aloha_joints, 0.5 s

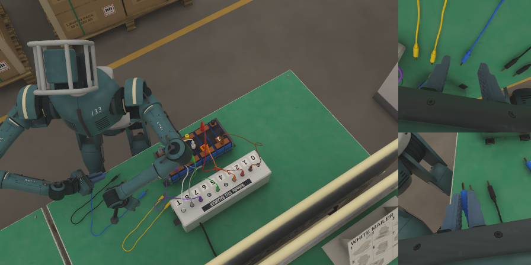R joints 81 39 -107 114 -48 45 -84, 269 4 84, -49 66 -57, 78 62 5, 10. L joints 101 32 -112 102 -75 87 -147, 398 156 102, -24 16 -96, -54 -84 0, 44. Torso joints 371. Base. Camera 890 479 1617, -47 -1 -88, 5 100 -4
[1.755, 0.563, -1.948, 1.780, -1.308, 1.518, -2.567, 0.40, 1.408, 0.680, -1.871, 1.997, -0.846, 0.790, -1.459, 0.09, 0.371, 0.000, 0.000, 0.000]

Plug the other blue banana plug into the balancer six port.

[1.573, 0.189, -2.148, 1.394, -1.146, 1.887, -2.814, 0.40, 1.450, 0.679, -1.894, 2.020, -0.837, 0.794, -1.447, 0.01, 0.370, 0.000, 0.000, 0.000]
